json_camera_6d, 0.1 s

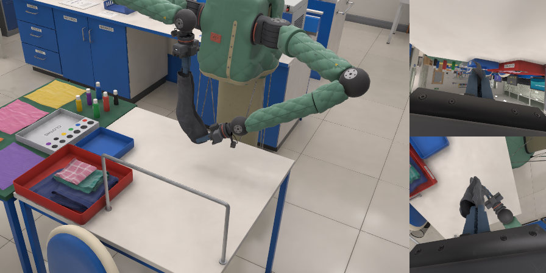R -76 -275 1833, -1 84 54, 65 -41 64, 3. L -25 14 2015, -86 29 41, -26 45 -86, 4. Base. Camera 1242, 4 -83 -56
{"right": {"position": [-0.076, -0.275, 1.833], "rotation": [-0.758, -0.359, 0.545, 0.652, -0.409, 0.638], "gripper": 0.003}, "left": {"position": [-0.025, 0.014, 2.015], "rotation": [0.430, 0.847, 0.313, -0.260, 0.448, -0.855], "gripper": 0.004}, "base": [0.000, 0.000, 0.000]}

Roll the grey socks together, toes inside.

{"right": {"position": [-0.089, -0.275, 1.836], "rotation": [-0.799, -0.265, 0.539, 0.597, -0.453, 0.662], "gripper": 0.000}, "left": {"position": [-0.025, 0.014, 2.015], "rotation": [0.430, 0.847, 0.314, -0.259, 0.448, -0.856], "gripper": 0.000}, "base": [0.000, 0.000, 0.000]}
